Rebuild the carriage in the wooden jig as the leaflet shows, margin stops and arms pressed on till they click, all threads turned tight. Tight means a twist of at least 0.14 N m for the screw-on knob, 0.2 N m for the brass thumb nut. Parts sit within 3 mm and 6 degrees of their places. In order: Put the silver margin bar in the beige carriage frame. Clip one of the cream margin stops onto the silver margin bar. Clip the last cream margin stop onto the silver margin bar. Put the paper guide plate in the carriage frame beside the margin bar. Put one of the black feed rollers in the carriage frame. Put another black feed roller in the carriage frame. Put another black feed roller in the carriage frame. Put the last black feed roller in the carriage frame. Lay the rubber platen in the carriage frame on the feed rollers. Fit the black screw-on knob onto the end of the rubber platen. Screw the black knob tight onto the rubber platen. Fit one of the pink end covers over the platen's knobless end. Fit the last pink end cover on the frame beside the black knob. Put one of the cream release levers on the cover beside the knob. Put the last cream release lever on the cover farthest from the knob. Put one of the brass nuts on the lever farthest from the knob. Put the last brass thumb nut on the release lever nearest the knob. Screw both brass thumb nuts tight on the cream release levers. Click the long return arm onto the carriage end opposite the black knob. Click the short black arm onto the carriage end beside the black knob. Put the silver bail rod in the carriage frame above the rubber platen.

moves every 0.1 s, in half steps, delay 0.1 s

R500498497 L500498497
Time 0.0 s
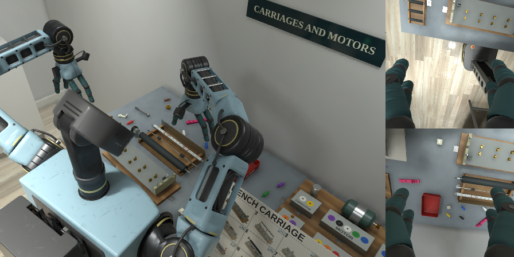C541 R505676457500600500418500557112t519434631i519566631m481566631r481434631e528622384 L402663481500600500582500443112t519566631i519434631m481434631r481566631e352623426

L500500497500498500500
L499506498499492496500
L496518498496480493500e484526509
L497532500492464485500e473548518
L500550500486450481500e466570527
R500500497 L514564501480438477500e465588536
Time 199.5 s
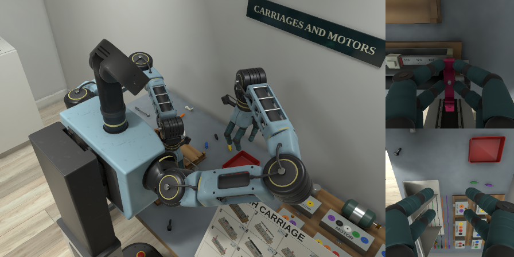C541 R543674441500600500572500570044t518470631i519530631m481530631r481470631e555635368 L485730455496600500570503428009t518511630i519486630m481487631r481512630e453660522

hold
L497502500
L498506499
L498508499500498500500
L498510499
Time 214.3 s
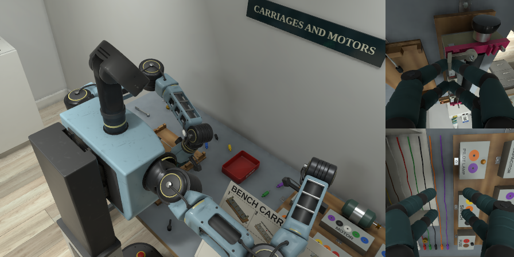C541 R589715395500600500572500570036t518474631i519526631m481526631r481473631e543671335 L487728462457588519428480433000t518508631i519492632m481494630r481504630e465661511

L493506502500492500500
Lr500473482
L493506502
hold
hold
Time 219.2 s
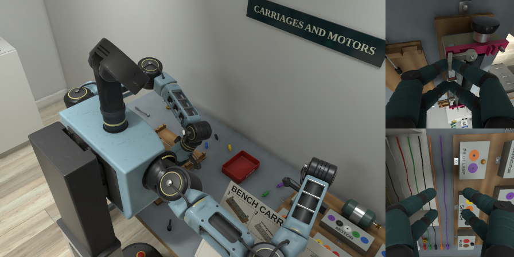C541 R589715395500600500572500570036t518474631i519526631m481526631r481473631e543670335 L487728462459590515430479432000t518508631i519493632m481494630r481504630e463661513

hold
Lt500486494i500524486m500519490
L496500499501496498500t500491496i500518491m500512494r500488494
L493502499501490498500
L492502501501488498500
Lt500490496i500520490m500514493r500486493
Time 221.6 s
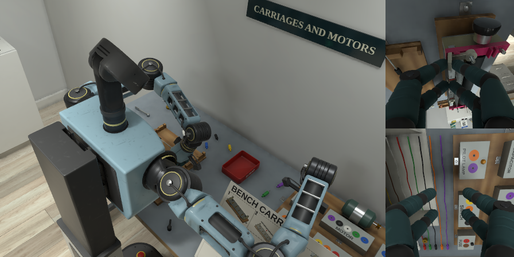C541 R589715395500600500572500570036t518474631i519526631m481526631r481473631e543670335 L487729462459590515430480432004t518510631i519490632m481491631r481506631e463661512

L495460519511476493500t500508500i500490499m500490500
L477464544522452489500i500494499
L460480568528430484500r500504500
L450496580534418484500
L447508584535412482500
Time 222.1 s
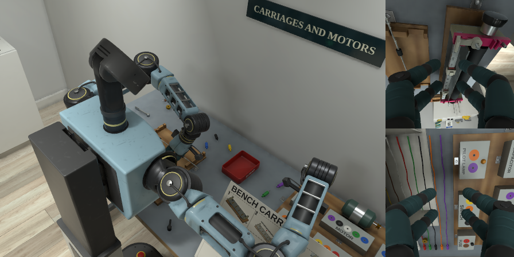C541 R589715395500600500572500570036t518474631i519526631m481526631r481473631e543670335 L485722468460591515446490417024t518520631i519480631m481481631r481519631e459656517

L450512580538410482500r500501500
L453512573535410482500e429476540
L456512570535408482500
L457512568535408482500
L458512567534408484500
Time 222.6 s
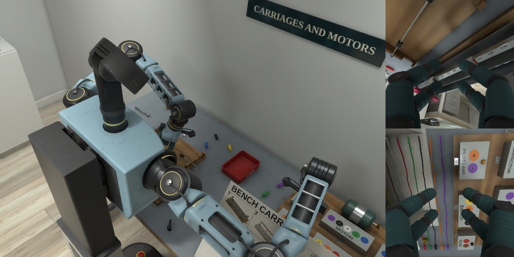C541 R589715395500600500572500570036t518474631i519526631m481526631r481473631e543670335 L475724484463592513508517402024t518520631i519480631m481480631r481520631e443651527

L460512565534408484500
L459512562534410484500
L461510561534408484500
L461510561533408485500e433492513
L462510559531408484500
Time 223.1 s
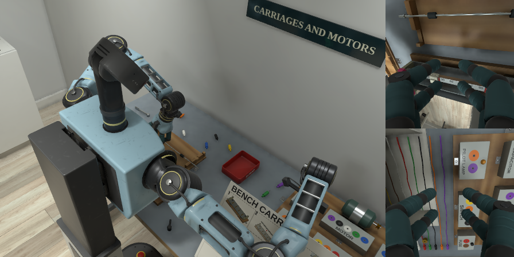C541 R589715395500600500572500570036t518474631i519526631m481526631r481473631e543670335 L467727498466593512569533435024t518520631i519480631m481480631r481520631e427649533

L462510559530408486500
L462510559530408486500
L462512559530408486500
L463512558530408486500
L463510558530406486500
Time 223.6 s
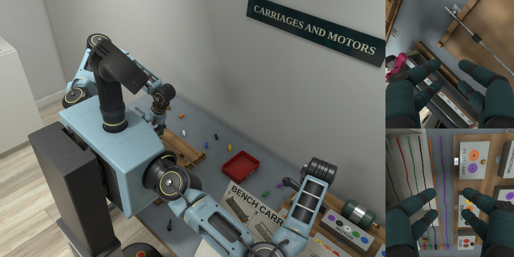C541 R589715395500600500572500570036t518474631i519526631m481526631r481473631e543670335 L460729510469595510595531501024t518520631i519480631m481480631r481520631e412650535

L463510558527406486500
L463510558527406486500e433526494
L462512559527406486500
L462512559526406487500
L462510559526406487500
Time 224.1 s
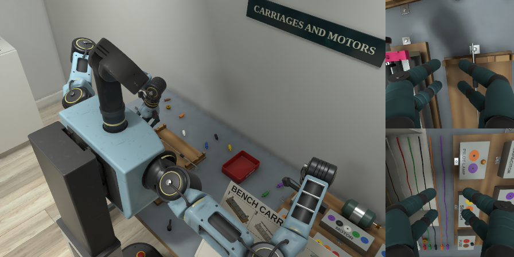C541 R589715395500600500572500570036t518474631i519526631m481526631r481473631e543670335 L452732523473596509574515566024t518520631i519480631m481480631r481520631e397654534

L462510559524406489500e445530486
L462510559524406489500
L461512561523404488500
L461512564523404488500
L460512565523404488500
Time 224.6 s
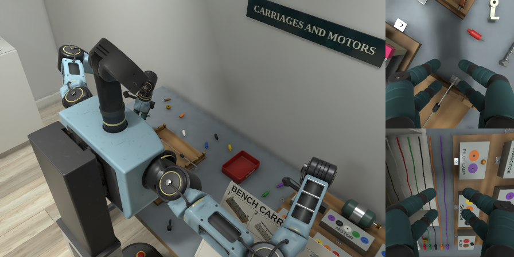C541 R589715395500600500572500570036t518474631i519526631m481526631r481473631e543670335 L445734536475597507514496599024t518520631i519480631m481480631r481520631e385660531

L458512567522404489500
L457512568520404491500
L456514573520404491500
L454514576520404491500
L450518580520404491500
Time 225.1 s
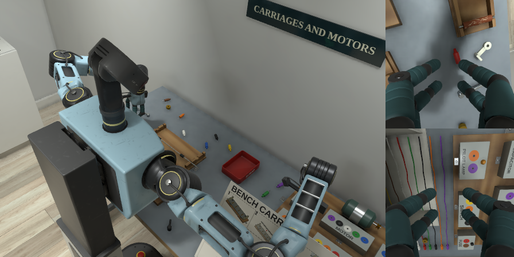C541 R589715395500600500572500570036t518474631i519526631m481526631r481473631e543670335 L437737550479598506446483583024t518520631i519480631m481480631r481520631e377663527

L449522582519408490500
L453534573516418493500
L463542558513434493500e508502506
L477536535508460496500e509500508
Le506498505
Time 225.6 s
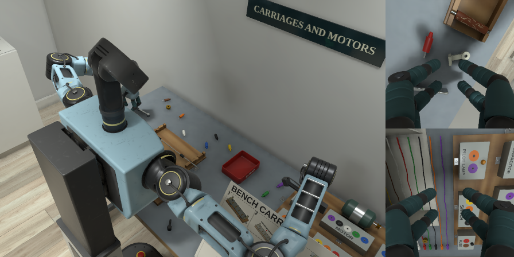C541 R588714395500600500572500570036t518474631i519526631m481526631r481473631e543670335 L427743566481598504407481532024t518520631i519480631m481480631r481520631e375665526

hold
hold
hold
L501498498500500500500
hold
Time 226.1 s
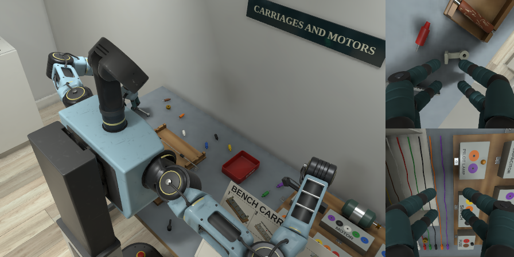C541 R588714395500600500572500570036t518474631i519526631m481526631r481473631e543670335 L426746568482598505405481524024t518520631i519480631m481480631r481520631e376664526

L500510500500498500500t500495500i500505500m500504500r500496500
L498526499
L498538499500498500500t500495500i500505500r500496500
L500536500t500495500i500505500m500504500r500496500
L500526500t500495500i500505500m500504500r500496500
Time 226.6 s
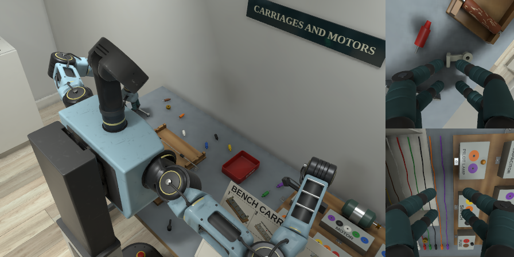C541 R589714395500600500572500570036t518474631i519526631m481526631r481473631e543670335 L426750568481598504405481523014t518515631i519484631m481484631r481516631e377665527

Lt500495500i500505500r500496500
Lt500495500i500505500m500504500r500496500
Lt500495500i500505500m500504501r500496501
Lt500495500i500503500r500496501
L498502499t500500499i500500499m500504500r500495500
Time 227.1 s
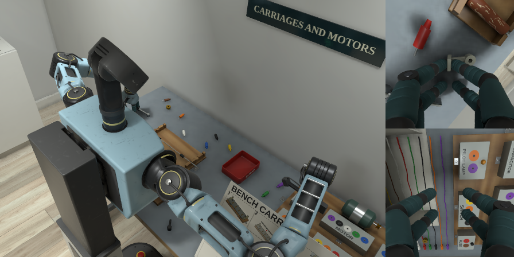C541 R588714395500600500572500570036t518474631i519526631m481526631r481473631e543670335 L426752568481598504405481523002t518508632i519489632m481489631r481511631e379665528

Lm500505500r500494500
Lt500494498i500508497m500506498r500494498
Lt500486494i500520491m500516491r500484491
Lt500480490i500530484m500525484r500474483
L498494499500502500500t501479488i500532480m500527481r500472481
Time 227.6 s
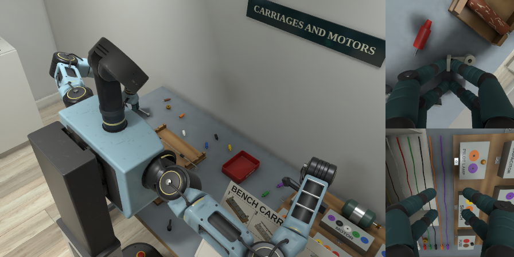C541 R589715395500600500572500570036t518474631i519526631m481526631r481473631e543670335 L426752568481598504405481523000t518506631i519490631m481494630r481505630e379665528

L498480499500508500500r500473481
L498466493494526501500m500526482
L498458483489554501500
L500460472482582503500t500480489
L498464465477600502500
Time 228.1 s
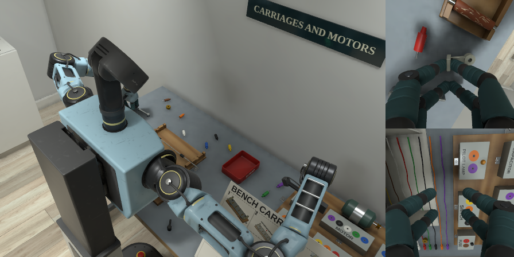C541 R588714395500600500572500570036t518474631i519526631m481526631r481473631e543670335 L426746566482598504414482547000t519506631i519491631m481495630r481505630e375665526

L499468463476608501500
L498472462476612501500
L499476463476612501500
L499478463476614501500
L499480463476612501500
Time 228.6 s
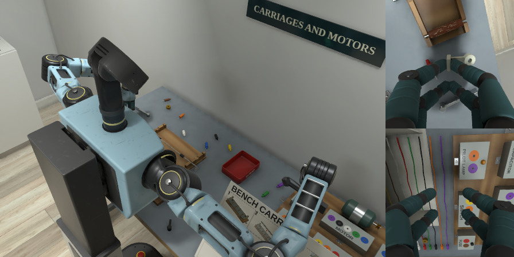C541 R588714395500600500572500570036t518474631i519526631m481526631r481473631e543670335 L426741559483599502467493594000t519506631i519491631m481495630r481505630e371665523

L499480463476612498500
L499480466476612498500
L499480466476614498500
L499482466477614497500
L498482467477614497500
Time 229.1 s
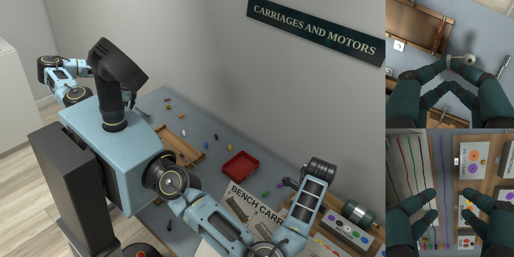C541 R588714395500600500572500570036t518474631i519526631m481526631r481473631e543670335 L426737552483599498547509588000t519506631i519491631m481495630r481505630e368665521

L498482467478612495500
L500482469478612495500
L498482467478612495500
L500482469477612494500
L498482467477614494500e490506490
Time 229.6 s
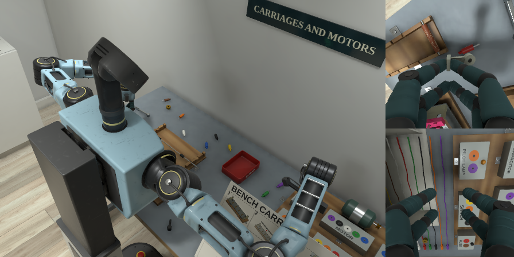C541 R588714395500600500572500570036t518474631i519526631m481526631r481473631e543670335 L426733545484599496596516524000t519506631i519491631m481495630r481505630e366665519

L498482467478614492500e492508488
L498482467478614492500i501532480e492508488
L501482467479612491500e493504489
L500482469478612489500e492504491
L499480466478612489500
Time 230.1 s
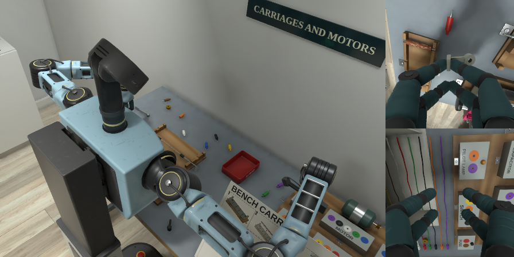C541 R589714395500600500572500570036t518474631i519526631m481526631r481473631e543670335 L427730539485599493582509444000t519506631i519491631m481495630r481505630e364667516

L498480465478612489500
L499480463479612488500i501532480
L499480463479612488500i501532480
L499480460480612486500i501532479
L500480459480612486500
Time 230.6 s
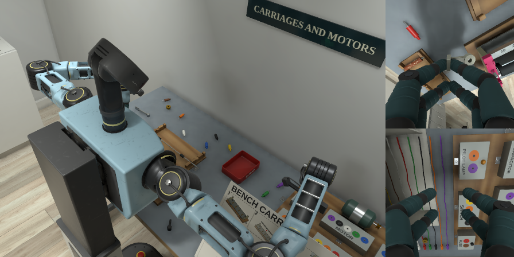C541 R589715395500600500572500570036t518474631i519526631m481526631r481473631e543670335 L427725530486598490507491401000t519506631i519491631m481495630r481505630e361667514

L498480455480612486500i501532479e492508488
L498488455480608486500i501532479e496510492
L499504458482598488500i501532479
L498514467485574490500i501532479
L498512480492544494500i501532479
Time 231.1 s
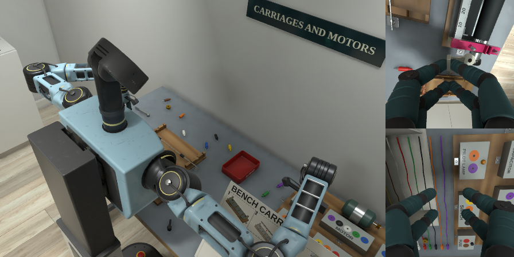C541 R589715395500600500572500570036t518474631i519526631m481526631r481473631e543670335 L427724521486598487437481424000t519506631i519491631m481495630r481505630e360668512

Li502532479
Li502532479
Li502532479
Li502532479
Li502532479
L501500496i502532479
L505502491t499480489i502532479
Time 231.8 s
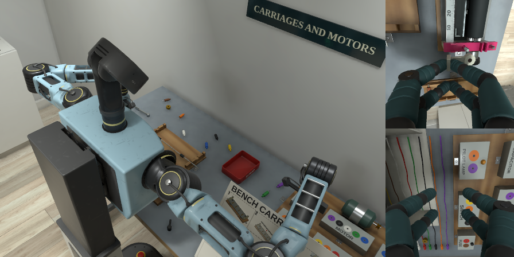C541 R589715395500600500572500570036t518474631i519526631m481526631r481473631e543670335 L427724521487598487431481430000t519506631i519491631m481495630r481505630e359668512

L507502488500502500500i502532479
L507502488i502532479
L507502488i502532479
Li502532479
L501502496i502532479
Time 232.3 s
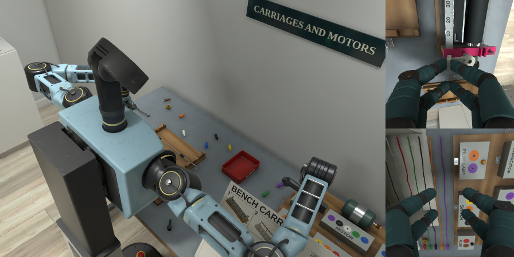C541 R589715395500600500572500570036t518474631i519526631m481526631r481473631e543670335 L429725518486598487431481430000t518506631i519491631m481495630r481505630e360668513

L500506500i502532479
L498510499i502532479
L498512499i502532479
L498512499i502532479
L498512499i502532479
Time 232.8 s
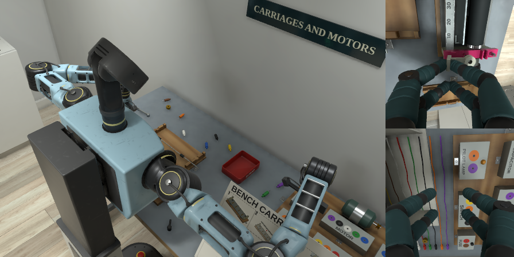C541 R589715395500600500572500570036t518474631i519526631m481526631r481473631e543670335 L429726518487598487431481430000t518506630i519491631m481495630r481505630e361668514

L498500499t501481490i502533479
Li502533478
Lt501483491i502534478
Lt500482490i502534477
Li502534477
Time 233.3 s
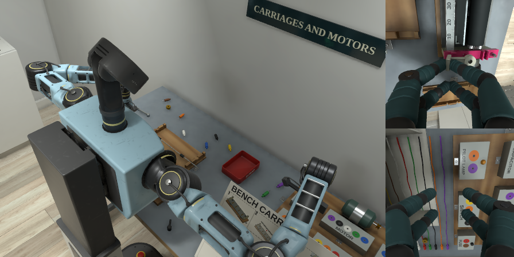C541 R589715395500600500572500570036t518474631i519526631m481526631r481473631e543670335 L429727518487598487431481430000t518505630i519490632m481495630r481505630e361668514

Li502533477
L497498500i502533477
L497492500i502533477
L497484500i502533478
L491484508499500502500i502533478
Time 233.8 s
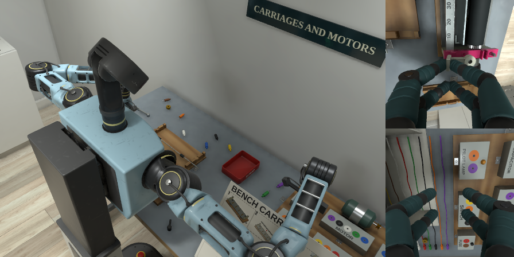C541 R589715395500600500572500570036t518474631i519526631m481526631r481473631e543670335 L429726518487598487431481430000t518505630i519490632m481495630r481505630e361668514

L482488516i502533477
L480496518i502533477
Li502533477
Li502533477
Li502533477
